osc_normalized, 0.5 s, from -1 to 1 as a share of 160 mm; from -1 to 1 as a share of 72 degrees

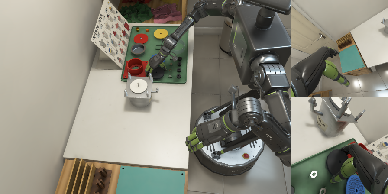R 488 -218 775, 1 1 -100, 94 34 1, 96, tips 15 -12 123, 21 106 124, 4 106 126, -13 107 121, -28 104 102. L 348 478 1217, 0 0 -100, -100 0 0, 96, tips 15 12 123, 21 -106 124, 4 -106 125, -13 -107 122, -28 -104 102. Base. Camera 501 878 2087, 4 -57 -82, -99 6 -9

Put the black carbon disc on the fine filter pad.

[0.000, -0.004, 0.000, 0.000, 0.000, 0.000, -0.67, 0.000, 0.069, 0.013, 0.001, -0.056, 0.015, 0.000, -0.027, 0.000, 0.000, -0.031, 0.000, -0.003, -0.028, 0.017, 0.000, 0.000, 0.000, 0.000, 0.000, 0.000, -1.00, 0.000, 0.000, 0.000, 0.000, 0.000, 0.000, 0.000, 0.000, 0.000, 0.000, 0.000, 0.000, 0.000, 0.000, 0.000, 0.000, 0.000, 0.000]
